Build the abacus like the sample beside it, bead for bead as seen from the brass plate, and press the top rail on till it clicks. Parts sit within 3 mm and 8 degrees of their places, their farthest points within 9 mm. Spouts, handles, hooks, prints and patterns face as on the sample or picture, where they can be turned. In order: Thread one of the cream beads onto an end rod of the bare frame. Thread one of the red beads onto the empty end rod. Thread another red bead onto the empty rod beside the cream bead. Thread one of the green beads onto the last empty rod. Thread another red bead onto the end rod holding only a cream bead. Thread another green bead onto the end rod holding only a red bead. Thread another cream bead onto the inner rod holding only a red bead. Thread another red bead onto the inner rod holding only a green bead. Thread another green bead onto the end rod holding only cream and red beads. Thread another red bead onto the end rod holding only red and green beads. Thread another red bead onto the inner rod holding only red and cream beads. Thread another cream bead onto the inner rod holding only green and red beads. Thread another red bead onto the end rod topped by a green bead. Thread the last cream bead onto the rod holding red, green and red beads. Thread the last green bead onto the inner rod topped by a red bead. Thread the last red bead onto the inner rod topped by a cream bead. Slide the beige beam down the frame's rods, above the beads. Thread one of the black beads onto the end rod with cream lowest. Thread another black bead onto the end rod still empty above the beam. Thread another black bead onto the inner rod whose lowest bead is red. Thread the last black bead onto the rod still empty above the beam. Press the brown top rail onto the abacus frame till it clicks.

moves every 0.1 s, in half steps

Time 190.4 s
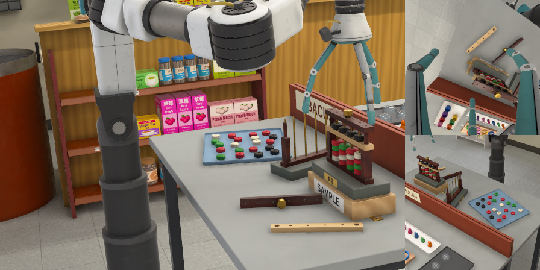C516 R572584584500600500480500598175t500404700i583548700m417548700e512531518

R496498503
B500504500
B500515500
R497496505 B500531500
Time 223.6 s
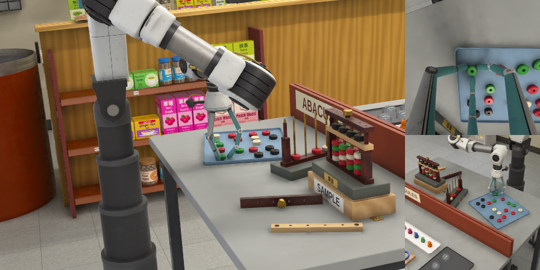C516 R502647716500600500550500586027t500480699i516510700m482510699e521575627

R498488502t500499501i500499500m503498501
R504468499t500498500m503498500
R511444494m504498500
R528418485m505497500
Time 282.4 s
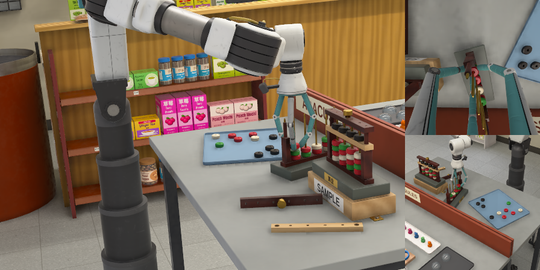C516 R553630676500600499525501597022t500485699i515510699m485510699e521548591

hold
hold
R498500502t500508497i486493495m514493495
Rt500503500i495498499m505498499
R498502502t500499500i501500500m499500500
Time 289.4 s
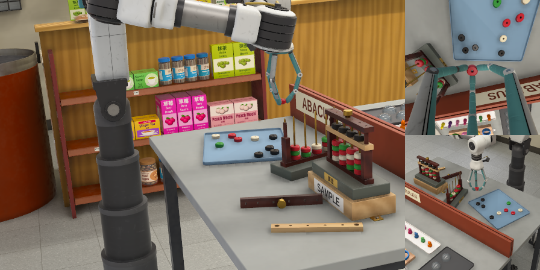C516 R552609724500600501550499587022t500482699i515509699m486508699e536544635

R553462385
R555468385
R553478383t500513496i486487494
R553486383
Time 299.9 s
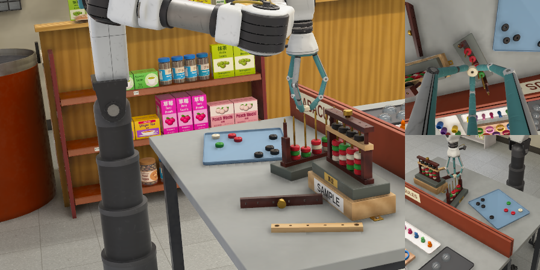C516 R561605681500600500550500587022t500483699i514509699m484509698e527539597

R494520501
R496532501
R496546501e496514499
R498564502
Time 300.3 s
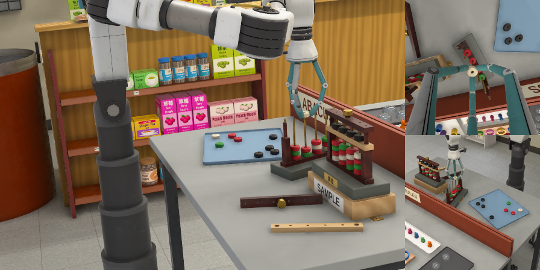C516 R561610681500600500550500587022t500483699i514509699m484509698e527541596

R498578502
R498584500
R498580500
R496564501
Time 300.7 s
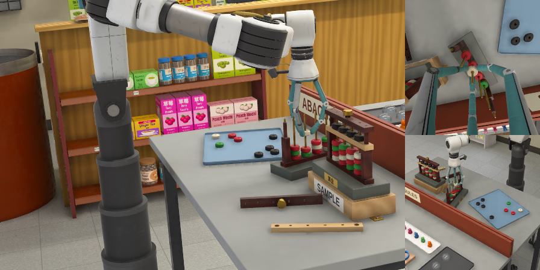C516 R561624681500600500550501587022t500483699i514509699m484509698e525547597

R496546501
R496526503i484488494m516492495
hold
hold
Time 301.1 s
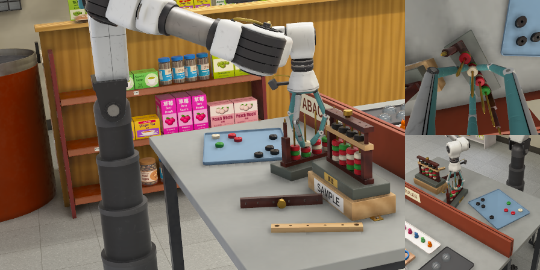C516 R561630681500600500550500587022t500483699i515508699m485510699e524550598

hold
R498498500i483491493m514490494
Ri483494494m514487494
hold
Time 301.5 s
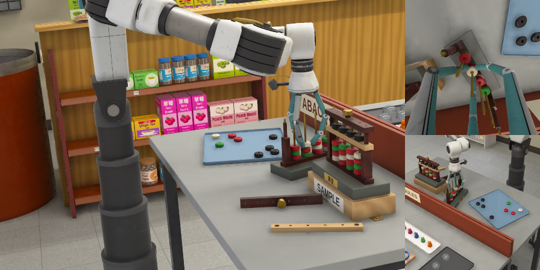C516 R561630681500600500550500587021t500483699i515506699m485511699e524550598

hold
Ri483495494m514487494
R500498498
hold
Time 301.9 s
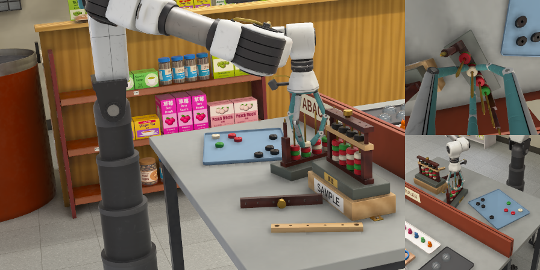C516 R561630681500600500550500587021t500483699i514507699m484510699e524550597

hold
Rt500506498i491497497m507493497
R500500498t500499500i499500500m500500501
R500502500i501500500m499500500
Rt500498500i501501500m499500500
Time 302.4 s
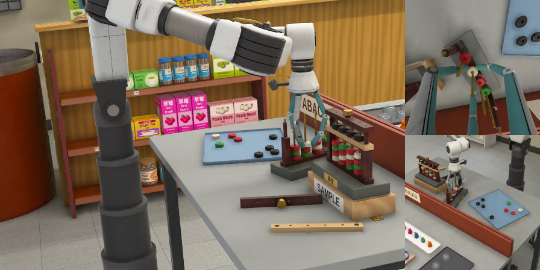C516 R561631681500600500550500587025t500482699i516508699m483512700e524550597

R498496500t500498500i501501499m498500499
R496482501t500497500m498501500
R496456501t500493500i507505500m494503500
R496428503i507505500
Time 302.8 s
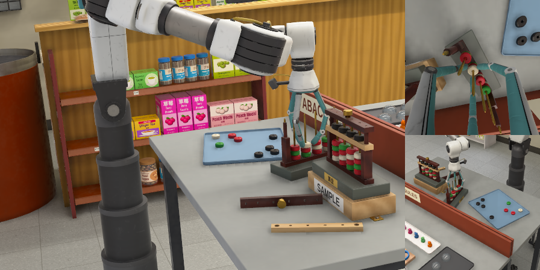C516 R561629681500600500550500587032t500477699i519510699m480513699e524549597

R498398502t500495501i505504501
R499378504e513444494
R495378507m499500500e513442496
R489390518e515448504
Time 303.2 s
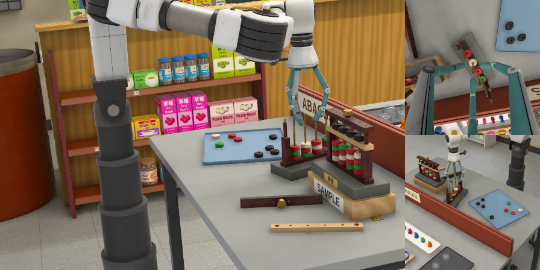C516 R561611681500600500550500587043t500472700i524514700m477514699e526541596

R473420543500502500500
R460446572500504500500
R446476597498506500500
R438496612498506500500
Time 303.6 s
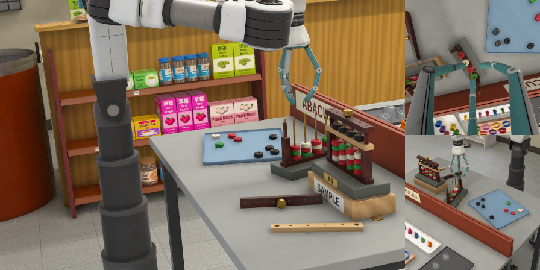C516 R557600688500600500551499586043t500472700i524514700m476514699e531537603

R433512619500508500500
R433522619500508500500
R433530617500510500500e517526597
R435536615500510500500e511528602
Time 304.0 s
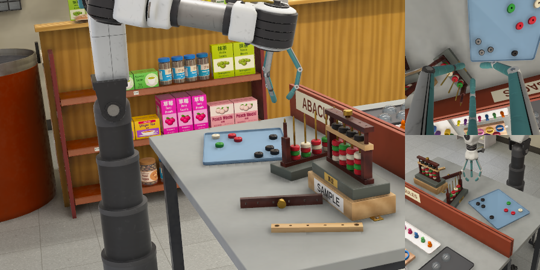C516 R545603710500600499555500583043t500472700i524514700m476514699e535541620

R435542615502510500500e505530601
R434546613502510500500e499534600
R436552611502510500500e493536601
R438556610502510500500
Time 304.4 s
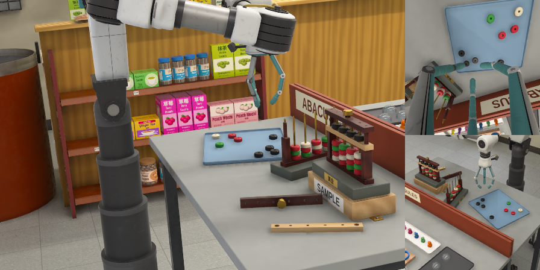C516 R535611729500600499560500580043t500472700i524514700m476514699e536546638

R439560608500510500500
R439562606500510500500
R439566604502508500500
R440570602502508500500
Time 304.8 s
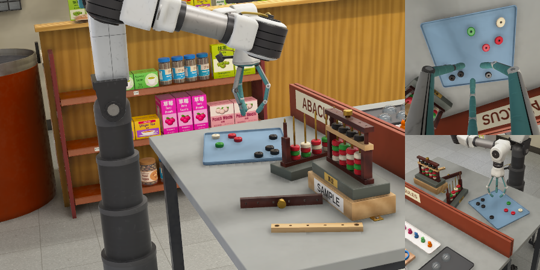C516 R527620745500600499564501577043t500472700i524514700m476514699e532553656

R444576599502508498500
R447576594502508498500
R452574585e455532583
R457566570502504500500e461526566
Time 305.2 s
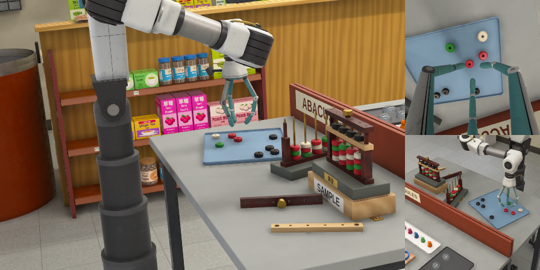C516 R518633761500600499568501574043t500472700i524514700m476514699e525560672

R470552552
R479536534
R489518518
hold
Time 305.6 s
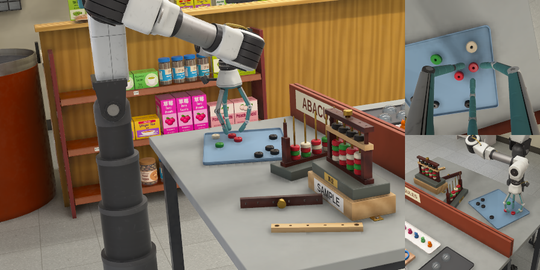C516 R513642770500600500569500573043t500472700i524514700m476514699e520562679

hold
hold
R498516500t500503500i497498500m502499500
R496530501t500505500i495497500m503497500
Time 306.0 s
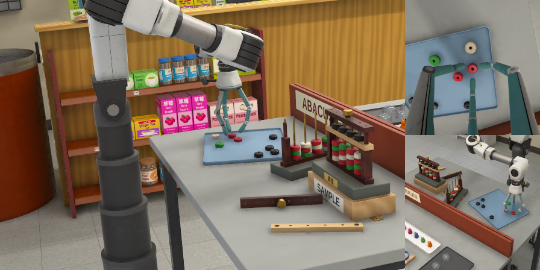C516 R513644770500600500568500573040t500474700i523513700m477514699e520563679

R496530501t500505500i495497500m503497500
Rt500505500i495497500m503498500
Rt500505500i495497500m504498500
Rt500505500i495497500
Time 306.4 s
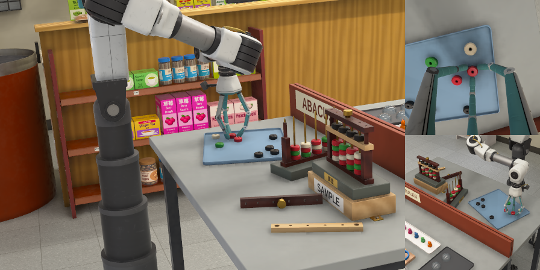C516 R513647771500600500568500573027t500481700i517509700m482510699e519564679

R500496500t500505500i495497500m504498501
R500490498t500501500i495497500
R505468493t500504499i494497498m504497499
R511444484t500509497i488494495m511493495
